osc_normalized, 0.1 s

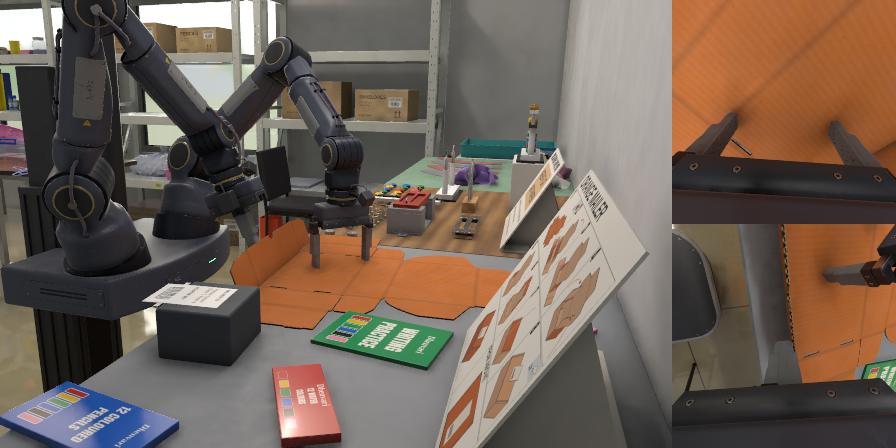R 343 -57 888, 37 1 -93, 93 2 37, 0. L 488 64 836, 0 0 -100, -69 -72 0, 110. Base. Camera 838 -1050 1195, -30 92 -24, 95 31 1

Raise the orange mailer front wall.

[-0.019, -0.104, 0.031, 0.016, 0.046, -0.055, 1.00, -0.054, -0.017, 0.094, -0.019, -0.015, -0.058, -0.27, 0.000, 0.000, 0.000]
